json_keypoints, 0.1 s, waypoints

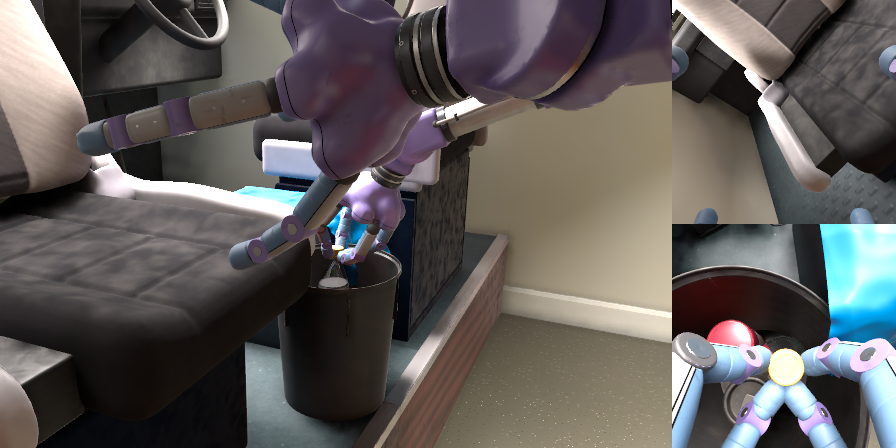R 679 -301 272, 46 -11 -88, -78 -53 -34, 17, tips 0 -26 177, 27 5 177, 1 11 169, -9 -1 169. L 587 387 630, 93 -23 -29, -25 -97 -2, 195, tips 0 110 179, 110 0 179, 0 -110 179, -110 0 179. Camera 340 872 713, 27 -91 -30, -96 -29 1
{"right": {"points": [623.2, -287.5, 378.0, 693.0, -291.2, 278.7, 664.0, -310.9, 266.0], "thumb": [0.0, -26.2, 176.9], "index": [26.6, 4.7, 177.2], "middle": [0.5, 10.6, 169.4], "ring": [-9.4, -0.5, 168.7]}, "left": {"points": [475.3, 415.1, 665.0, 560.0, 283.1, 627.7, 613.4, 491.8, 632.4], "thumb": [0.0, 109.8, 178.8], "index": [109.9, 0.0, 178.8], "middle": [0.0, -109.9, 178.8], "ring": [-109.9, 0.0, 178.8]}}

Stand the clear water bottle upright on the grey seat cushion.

{"right": {"points": [624.6, -287.3, 374.0, 689.0, -294.6, 272.4, 671.7, -306.6, 264.8], "thumb": [0.0, -7.1, 166.3], "index": [-0.5, -11.5, 161.1], "middle": [0.2, 3.7, 165.3], "ring": [-2.5, 1.3, 164.2]}, "left": {"points": [475.2, 415.3, 665.0, 559.9, 283.2, 627.8, 613.3, 491.8, 632.4]}}
